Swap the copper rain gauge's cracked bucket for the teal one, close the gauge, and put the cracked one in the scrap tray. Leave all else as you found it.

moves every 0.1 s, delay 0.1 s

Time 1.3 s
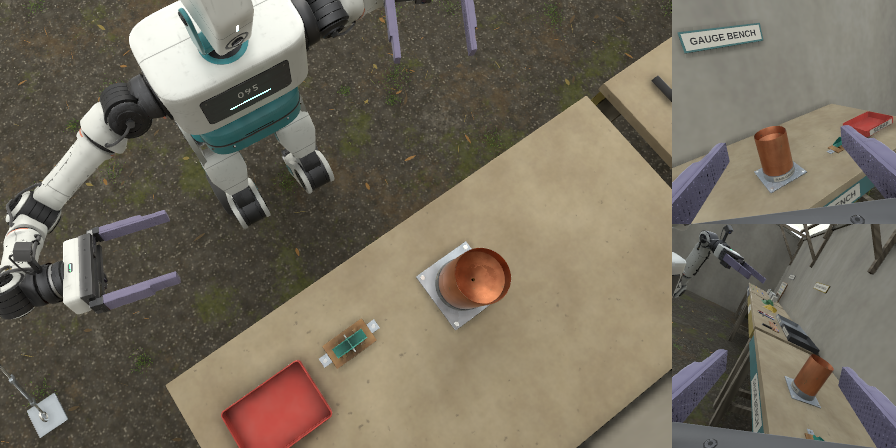C576 R430698292595507532532463413128e337742319 L549687376507512401400505493128e554748473

hold
B502500505
B508500518
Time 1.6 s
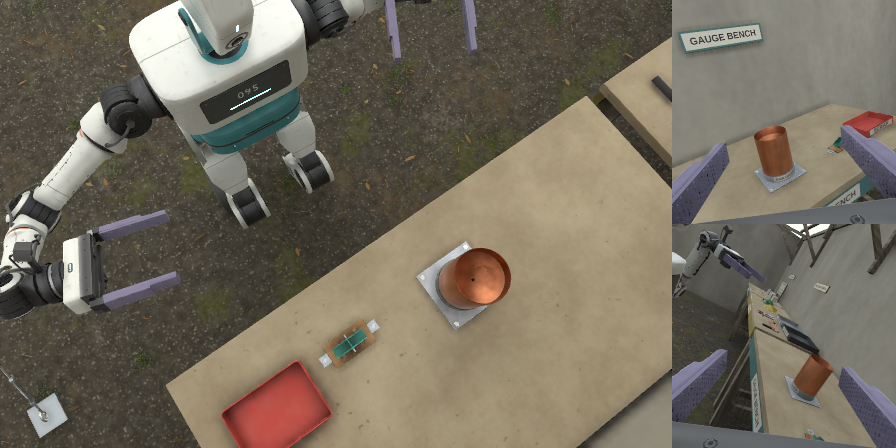C576 R430698292594507532532463413128e337742319 L549687376508512401400505493128e554748473

B515500535
R502501499 L501501500 B521501550
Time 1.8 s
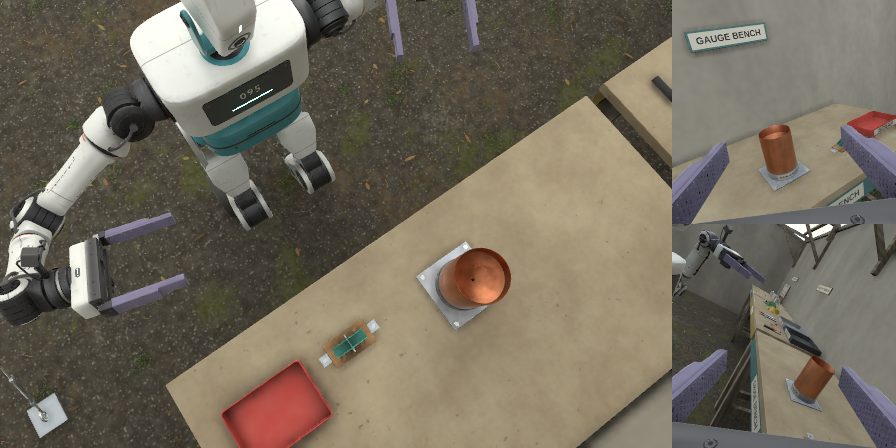C576 R435698289593507535535463414128e340742315 L551687378511512401401505489128e554748474

B525502560
L501500501 B527502564
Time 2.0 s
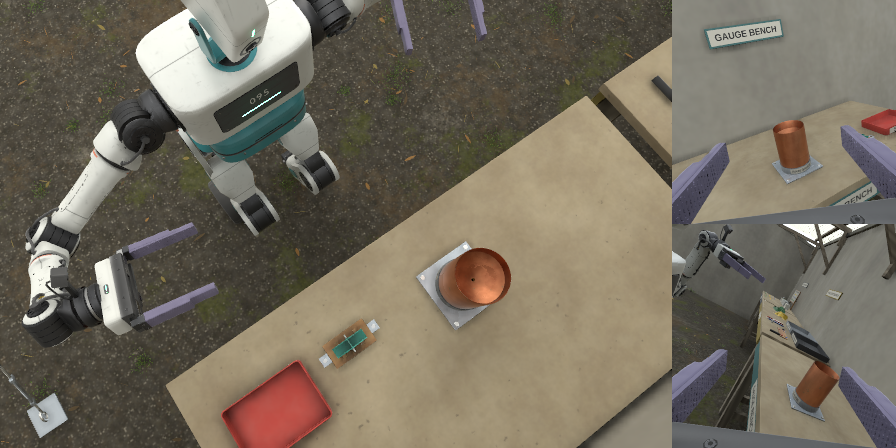C576 R448698285590507543543463417128e349742304 L556687384520512403402505481128e551748479

R501500500 B527501562
B524501555
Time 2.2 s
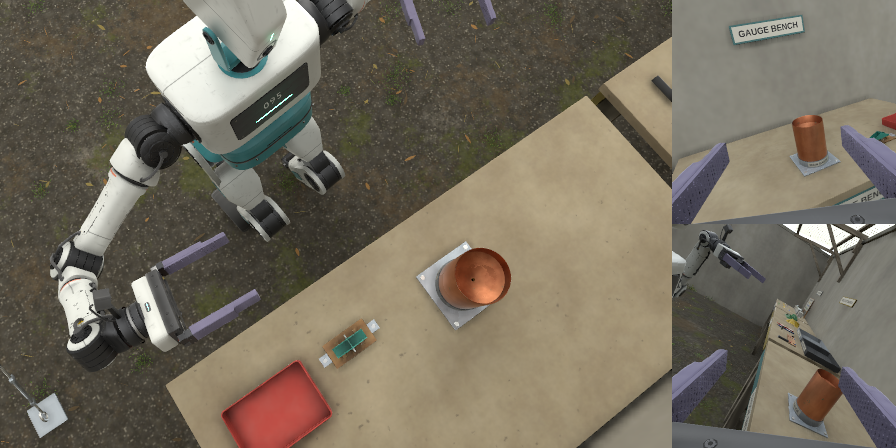C576 R464698282585507552551463422128e364742291 L562687391529512405404505471128e546748485

B518501544
B511501529
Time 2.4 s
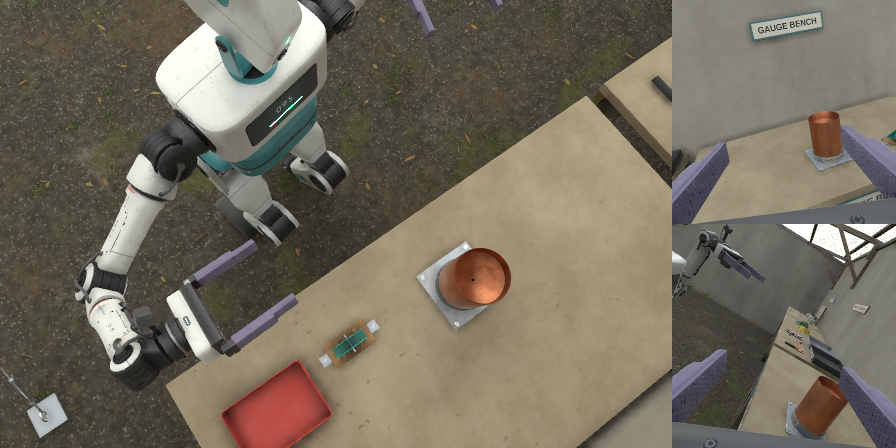C576 R477698279580507559557463427128e378742280 L566687396537512408407505463128e542748489

R498499500 L499499500 B504500511
L499499498
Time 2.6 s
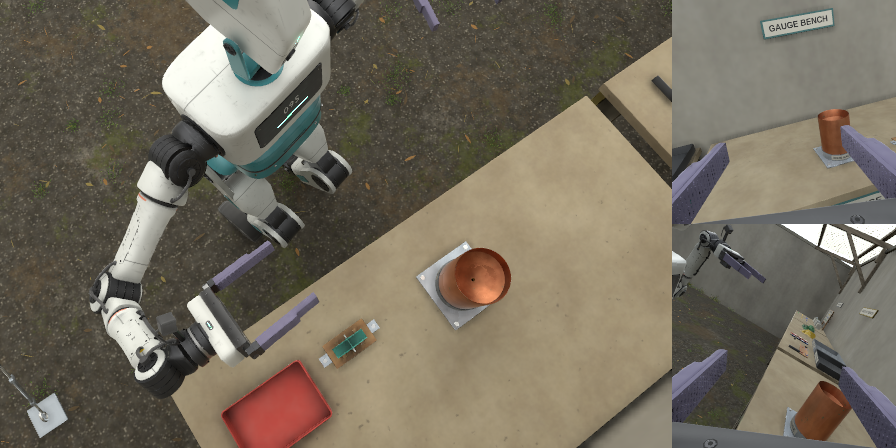C576 R483698279578507562560463429128e386742274 L567687399540512409408505460128e539748492

hold
R500500500 L500501500
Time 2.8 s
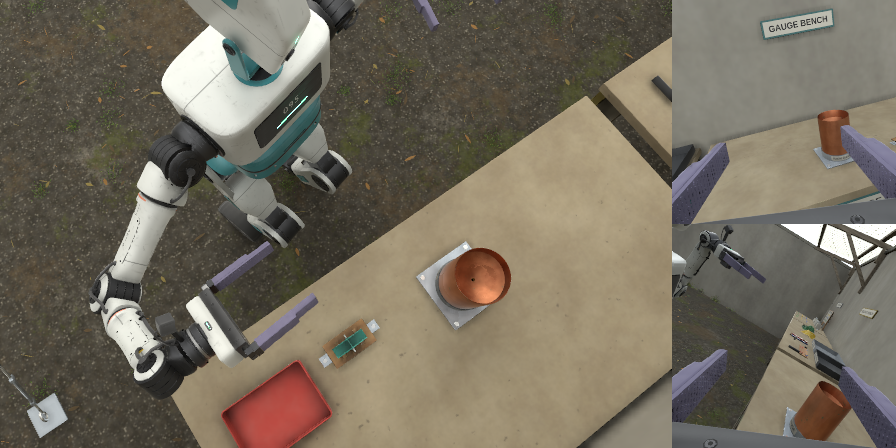C576 R482698279578507562559463429128e386742274 L567687398540512409408505460128e540747492

hold
hold
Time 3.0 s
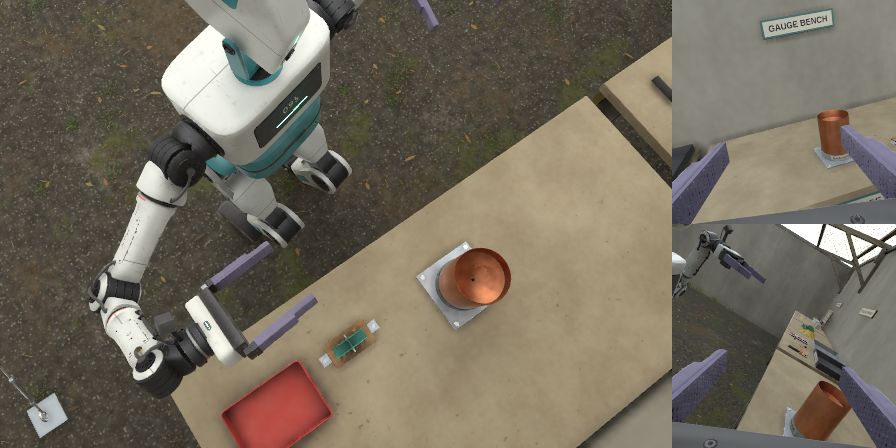C576 R482698279579507562559463428128e386742274 L567688399540512409408505460128e539748492

hold
R509501499501502501468 L507506499
R520502498502506502500 L515513498
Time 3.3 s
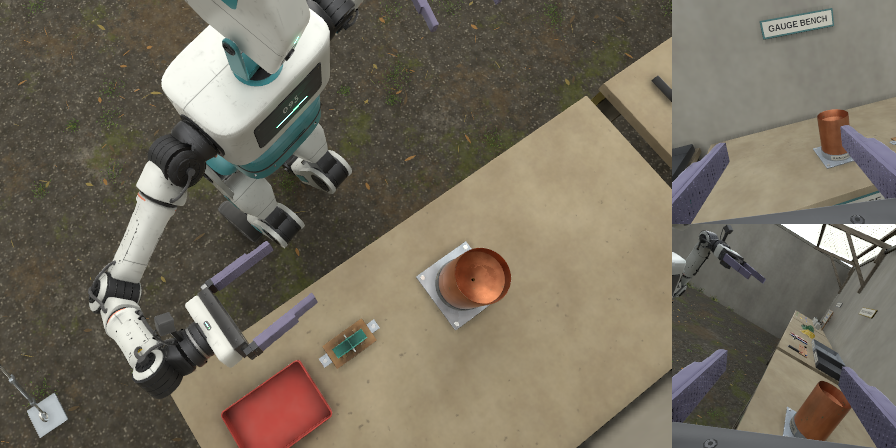C576 R482698279579507561559463428128e386742274 L567688399540512409408505460128e539748492

R532503497502509503500 L523522496
R540505495503512504500 L528529493
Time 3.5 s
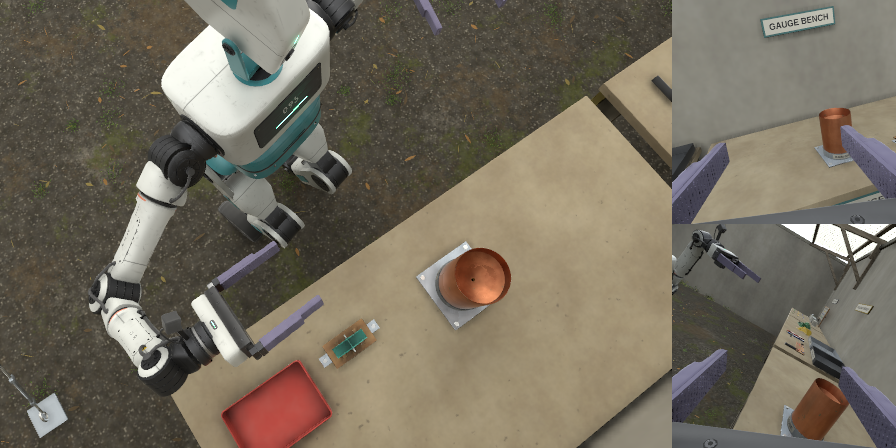C576 R486698279581507558557465425128e386742274 L570690398540512409408505460128e538750491

R544506492504514505500 L531535489
R545507491505516505500 L530538485501500500500
